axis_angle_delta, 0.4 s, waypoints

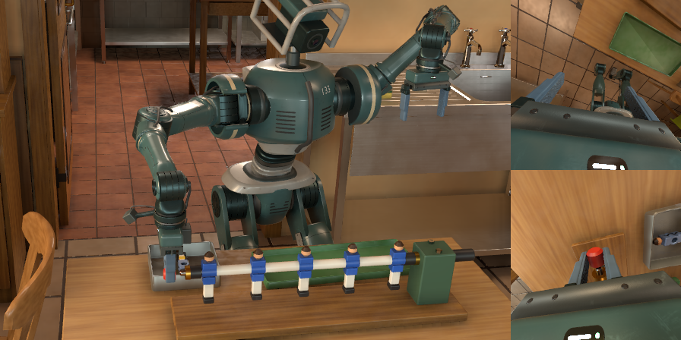R 527 -532 137, 0 0 -100, -97 23 -1, 27. L 345 234 372, 0 0 -100, 0 -100 0, 110. Base. Camera 1870 -972 984, -83 39 -39, 41 91 5

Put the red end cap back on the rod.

right position: 0.4 1.8 0.1; gripper: 0.0
left position: 0.0 0.0 0.0
base: 0.0 0.0 0.0
